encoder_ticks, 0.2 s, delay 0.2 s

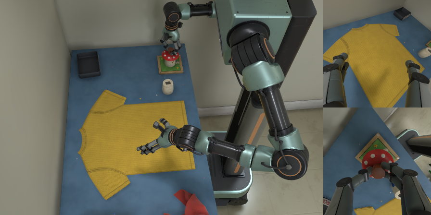R joints -27 21 124 19 -95 -132, 272 -296 110, 0 0 -100, -81 59 0, 16, tips 0 -17 145, 12 16 145, -12 17 146. L joints -39 46 127 51 -37 77, 360 241 187, 54 -45 -71, -54 -83 12, 126, tips 0 75 145, 12 -74 147, -12 -74 147. Torso joints 857. Base. Camera 348 899 1321, -2 -57 -82, -100 1 1
1739,2283,3459,2259,967,543,16,0,-17,145,12,16,145,-12,17,146,1599,2569,3496,2625,1628,2921,126,0,75,145,12,-74,147,-12,-74,147,857,0,0,2048

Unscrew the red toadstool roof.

1734,2283,3465,2255,968,152,3,0,-18,145,12,17,145,-12,18,146,1599,2569,3496,2625,1629,2921,126,0,75,145,12,-74,147,-12,-74,147,857,0,0,2048
